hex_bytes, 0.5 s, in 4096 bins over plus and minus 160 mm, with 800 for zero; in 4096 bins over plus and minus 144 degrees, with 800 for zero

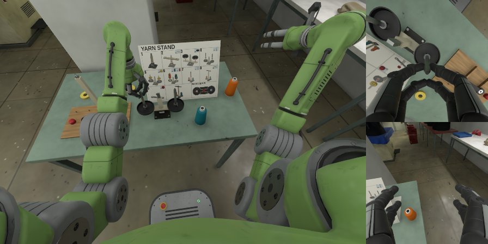R 394 305 572, 7 53 84, 100 1 -9, 116, tips 18 -66 147, 18 66 147, -18 66 146, -18 -66 147. L -210 491 473, 1 100 -1, -74 0 -68, 6, tips 19 11 146, 18 -11 146, -18 -5 143, -18 5 143. Base. Camera 653, 0 85 53, 100 0 0

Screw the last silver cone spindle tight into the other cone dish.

8008008008008008001378008008008008008008008008008008008008847328027F6802B8EFFF800800800800800800800800800800800800800800800
